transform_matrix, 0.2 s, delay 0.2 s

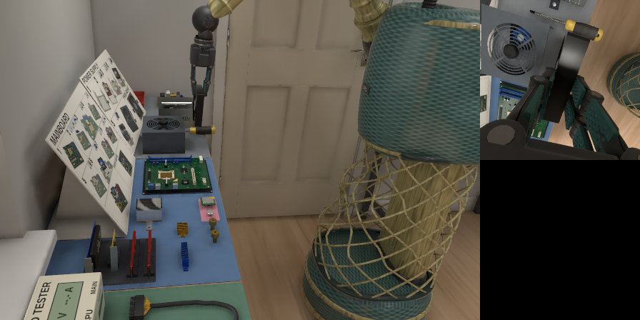R 783 -32 213, 5 1 -100, -100 -7 -5, 24. Base. Camera 807 1333 638, -12 -88 -45, -99 10 7
matrix: 0.074 -0.996 0.054 0.783 -0.997 -0.074 0.010 -0.032 -0.006 -0.054 -0.999 0.213; gripper: 0.024
base: 0.000 0.000 0.000

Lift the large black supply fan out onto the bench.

matrix: 0.074 -0.997 -0.003 0.786 -0.997 -0.074 -0.004 -0.021 0.004 0.003 -1.000 0.134; gripper: 0.000
